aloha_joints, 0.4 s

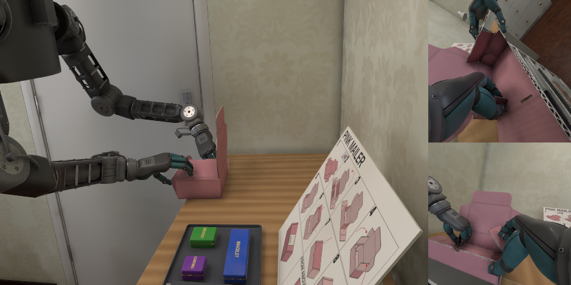R joints 17 32 -82 102 -65 -56 130, 409 12 897, 55 47 -69, 81 -11 57, 67, tips 15 7 125, 21 90 125, 4 88 125, -13 87 122. L joints 9 27 -24 85 62 -52 -90, 523 182 838, 42 1 -91, -5 100 -1, 0, tips 18 -43 122, 22 -55 123, 5 -53 124, -12 -53 120. Torso joints 659. Base. Camera 535 -976 1283, -1 96 -28, 100 -1 -7
[0.164, 0.465, -0.418, 1.483, 1.087, -0.908, -1.569, 0.00, 0.018, -0.043, 0.122, 0.022, -0.055, 0.123, 0.005, -0.053, 0.124, -0.012, -0.053, 0.120, 0.294, 0.567, -1.429, 1.773, -1.139, -0.969, 2.271, 0.69, 0.015, 0.007, 0.125, 0.021, 0.090, 0.125, 0.004, 0.088, 0.125, -0.013, 0.087, 0.122, 0.659, 0.000, 0.000, 0.000]

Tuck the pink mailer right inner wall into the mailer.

[0.166, 0.455, -0.427, 1.443, 1.082, -0.895, -1.593, 0.00, 0.018, -0.064, 0.112, 0.020, -0.043, 0.119, 0.005, -0.049, 0.122, -0.012, -0.053, 0.120, 0.292, 0.456, -1.379, 1.747, -0.956, -1.108, 1.955, 0.43, 0.015, 0.017, 0.124, 0.021, 0.083, 0.126, 0.004, 0.083, 0.125, -0.013, 0.080, 0.122, 0.657, 0.000, 0.000, 0.000]
